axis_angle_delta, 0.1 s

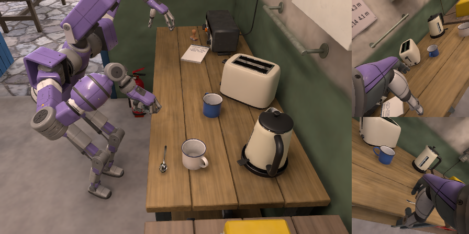R 528 -206 1003, -1 0 -100, 99 12 -1, 26, tips 16 16 108, 17 70 108, 6 44 75, -10 40 66. L 415 261 1172, 0 0 -100, -100 0 0, 96, tips 15 12 123, 21 -106 124, 4 -106 125, -13 -107 122. Camera 905 -933 1691, -25 71 -66, 95 32 -2

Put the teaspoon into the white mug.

right position: 2.9 -1.9 -2.8; rotation: -0.05 -0.14 0.99 3.1; gripper: 1.5; thumb: 0.1 1.0 -0.2; index: 0.1 -0.4 0.0; middle: 0.0 0.0 0.0; ring: 0.0 0.0 0.0
left position: 0.0 0.0 0.0
